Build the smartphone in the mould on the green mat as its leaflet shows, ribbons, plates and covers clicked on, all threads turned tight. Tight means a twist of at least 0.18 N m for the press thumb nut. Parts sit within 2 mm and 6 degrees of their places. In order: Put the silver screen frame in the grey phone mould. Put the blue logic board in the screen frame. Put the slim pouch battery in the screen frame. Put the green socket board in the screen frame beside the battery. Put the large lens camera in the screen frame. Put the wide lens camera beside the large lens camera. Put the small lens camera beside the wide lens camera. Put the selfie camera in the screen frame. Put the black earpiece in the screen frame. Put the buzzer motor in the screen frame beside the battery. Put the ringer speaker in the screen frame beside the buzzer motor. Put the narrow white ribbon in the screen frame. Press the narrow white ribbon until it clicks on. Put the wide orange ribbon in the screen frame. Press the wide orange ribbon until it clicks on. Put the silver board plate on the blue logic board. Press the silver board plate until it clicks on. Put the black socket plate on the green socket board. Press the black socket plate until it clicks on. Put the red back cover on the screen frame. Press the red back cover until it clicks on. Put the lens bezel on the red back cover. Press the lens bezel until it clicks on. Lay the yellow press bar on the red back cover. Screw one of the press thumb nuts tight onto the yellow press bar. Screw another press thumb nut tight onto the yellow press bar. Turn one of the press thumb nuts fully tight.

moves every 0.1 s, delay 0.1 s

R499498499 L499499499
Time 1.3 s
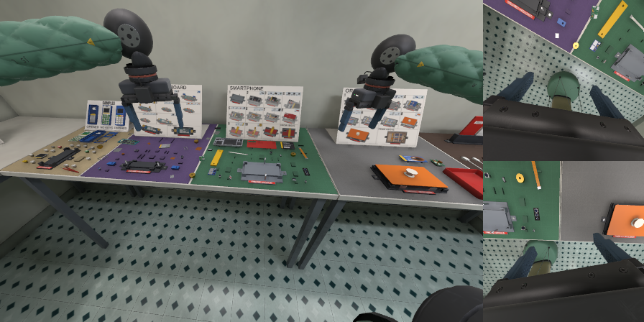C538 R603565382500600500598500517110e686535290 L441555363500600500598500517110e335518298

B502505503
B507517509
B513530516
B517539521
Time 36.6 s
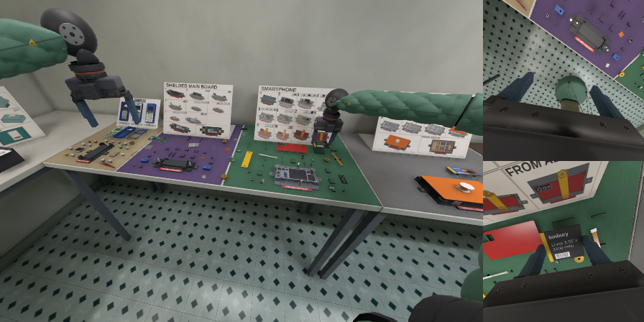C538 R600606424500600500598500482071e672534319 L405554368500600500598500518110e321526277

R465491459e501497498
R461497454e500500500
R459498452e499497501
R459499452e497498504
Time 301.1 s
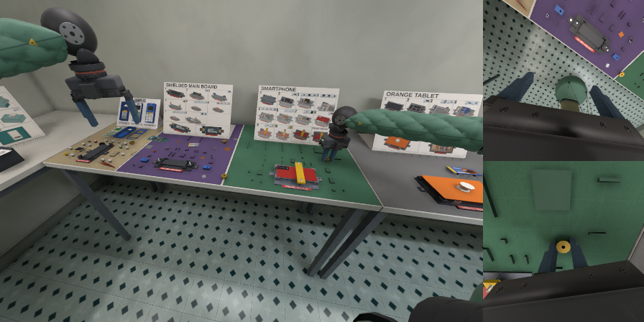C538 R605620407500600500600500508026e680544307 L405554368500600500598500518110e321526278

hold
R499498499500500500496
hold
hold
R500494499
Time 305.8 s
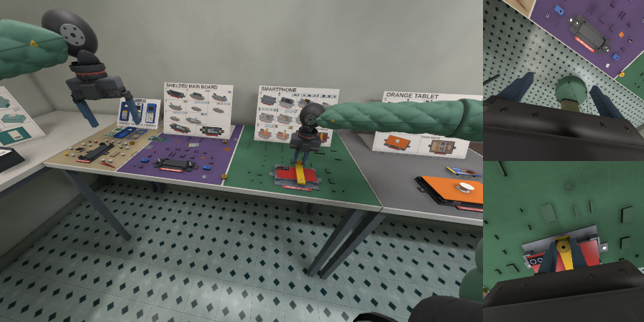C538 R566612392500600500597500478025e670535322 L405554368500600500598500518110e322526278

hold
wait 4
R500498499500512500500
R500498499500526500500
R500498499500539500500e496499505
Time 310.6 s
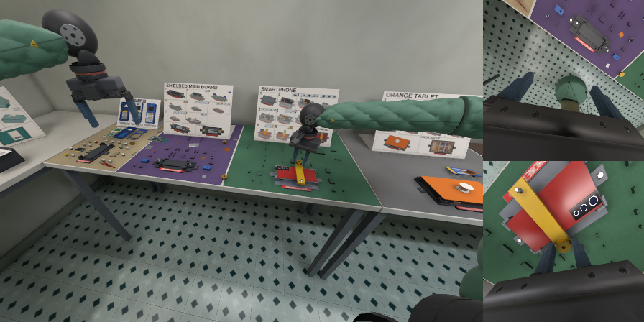C538 R566612392500600500407500536033e669532322 L405555368500600500598500518110e321526278

R500498499501445500500
R500499499500445500500e495501506
R500498499500444500500
R499498499500444500500
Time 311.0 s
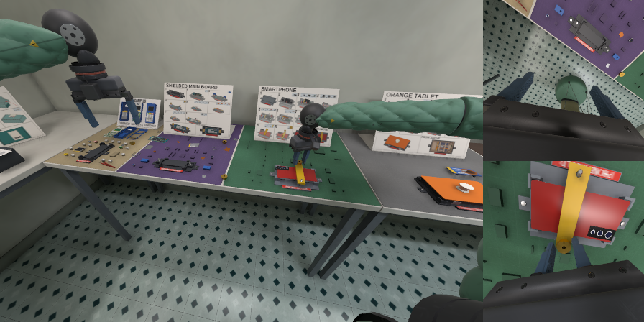C538 R566612392500600500406500465033e669533322 L405554368500600500598500518110e321526278

R500498498501445500500e496501505
R500499499501444500500
R500498499500446500500
R500499499500446500500e495500506
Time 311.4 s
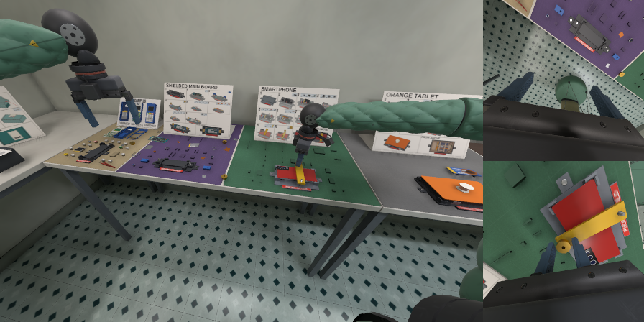C538 R566612392500600500472500404033e670535322 L405554368500600500598500518110e322526278

R499499499500445500500
R499498499501445500500
R500498499500444500500e497502505
R500498499500445500500
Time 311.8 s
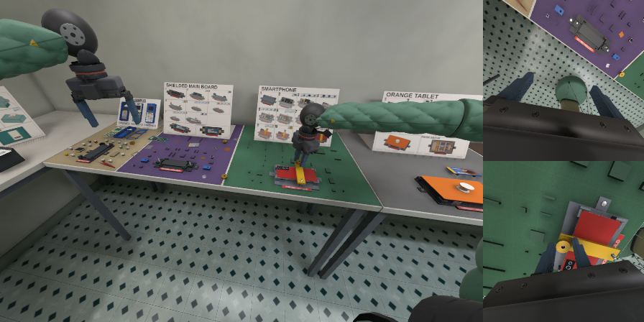C538 R566612392500600500551500414033e670535322 L405554368500600500598500518110e322526278

R499498499500445500500e497500505
R500499499500446500500
R500498500501456500500
R500499499501468500500e497499504
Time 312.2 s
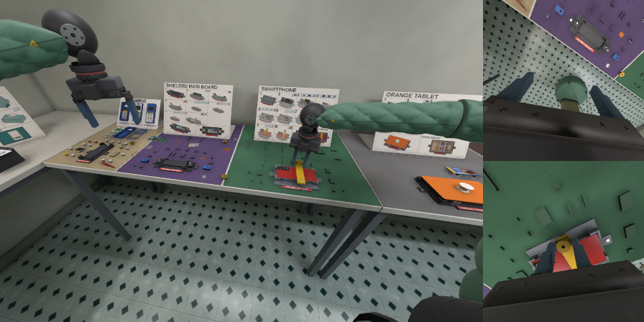C538 R566611392499600500596501473033e670536322 L405555368500600500598500518110e322526278

R500499498500482499500
R499498499500494499489
R499498499500500500500
hold
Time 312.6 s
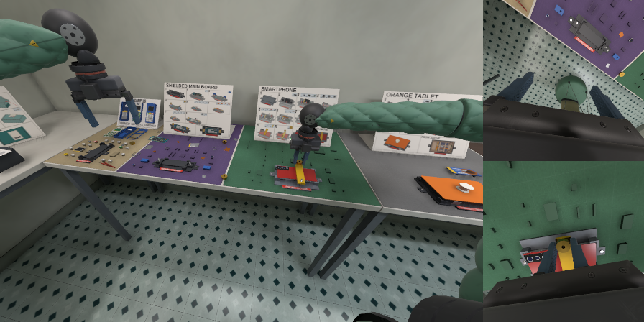C538 R566612392500600500599500488025e670535322 L405554368500600500598500518110e322526278

hold
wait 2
R500499499500512500500
R500499499500526500500
R500499499500540500500e495499506
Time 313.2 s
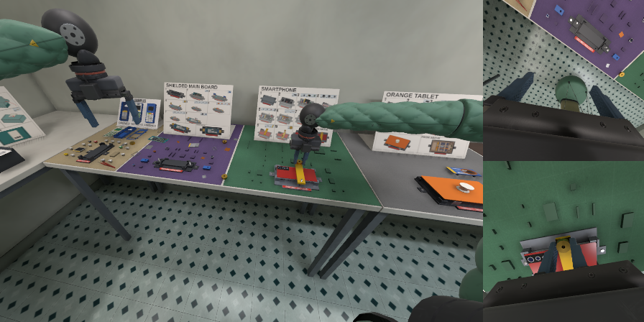C538 R566612392500600500598500482025e670535322 L405554368500600500598500518110e322526278

R500499499500549500500
R500499499500553500500e496498505
R500499499500554500500
R500499499500555500500e496497505
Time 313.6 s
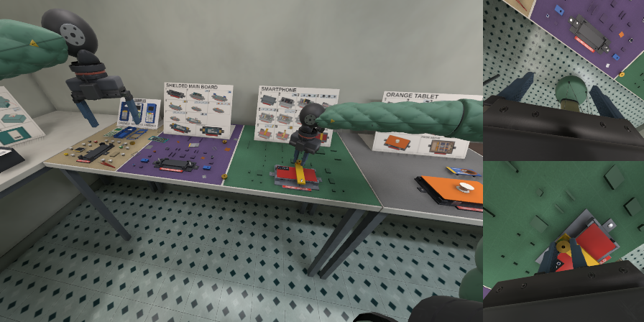C538 R566612392500600500565500424025e670535322 L405554368500600500598500518110e322526278

R501499499500555500500
R501499499500556500500e496499505
R501499499500554500500
R501499499500556500500e497497504
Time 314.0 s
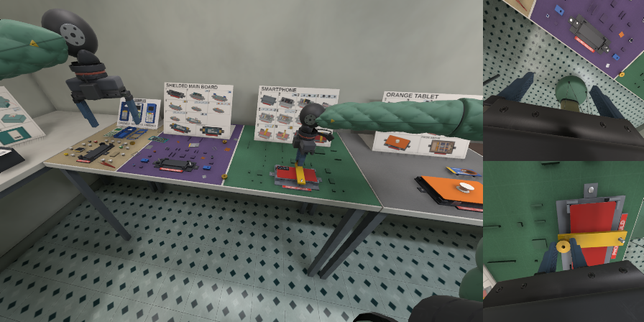C538 R566612392500600500489500401025e670534322 L405554368500600500598500518110e322526278

R501499498500555500500
R500499498500555500500e496498505
R500499498500555500500
R500499498499554500500e496496505
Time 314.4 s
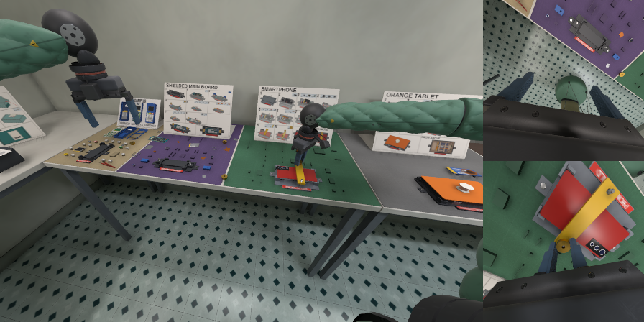C538 R566612392499600501413500450025e670534322 L405555368500600500598500518110e322526278

R500499498499554500500
R500499498499555500500
R500499498500555500500e496498505
R500499498500556500500
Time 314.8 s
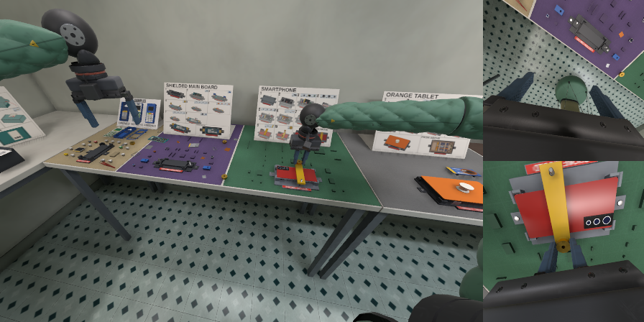C538 R566612392499600500402499519025e669533322 L405555368500600500598500518110e322526278

R500499498499554500500e496496505
R500499498499554500500
R500499498499556500500e496497505
R500498498500553500500
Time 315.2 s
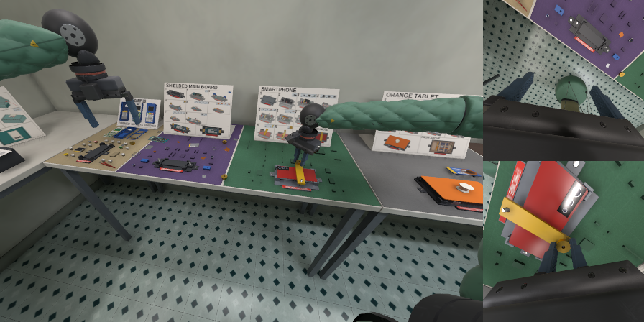C538 R566612392500600500456499590025e669532322 L405555368500600500598500518110e322526278

R500498498500544500500
R500498498500533500500e494496506
R500498499500518500500
hold
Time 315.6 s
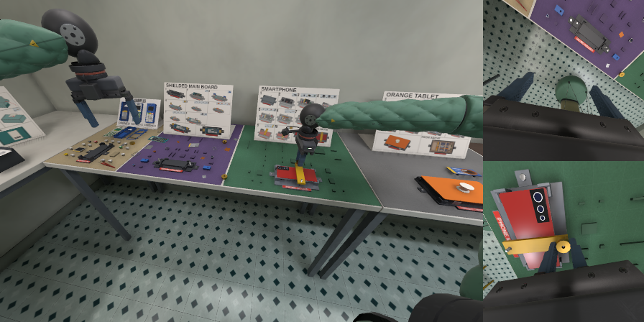C538 R566612392500600501514499599025e669530322 L405554368500600500598500518110e322526277

hold
R500498499500500500510
R500498499500500500508
hold
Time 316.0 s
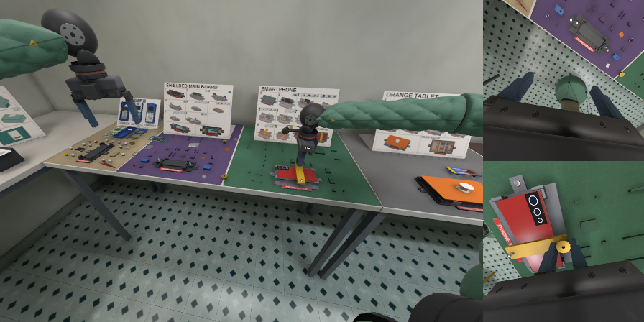C538 R566612392500600501516500599025e669531322 L405554368500600500598500518110e322526278

hold
R499499499500498500500
R499499499500488500500
R500499499500475500500
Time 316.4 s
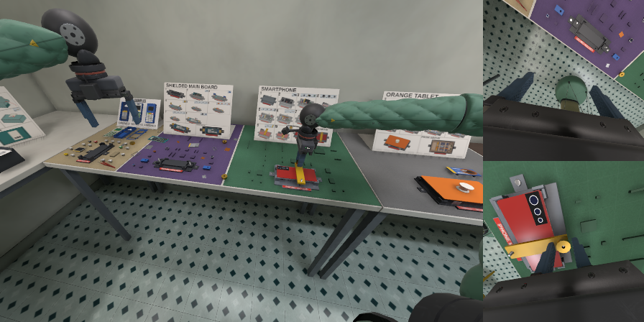C538 R566612392500600500513500599033e669531322 L405554368500600500598500518110e322526278

R500498499500461500500
R500498499500451500500e495500506
R500499498500446500500
R500498498500444500500
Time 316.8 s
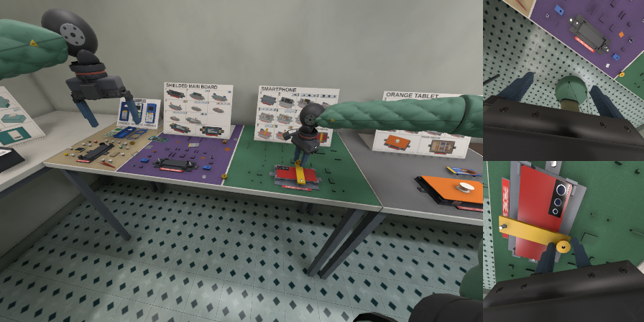C538 R566612392500600500444500583033e669532322 L405554368500600500598500518110e322526278

R500499499501445500500e495501506
R500499499501446500500
R500498499500445500500
R500499499500446500500e495500506
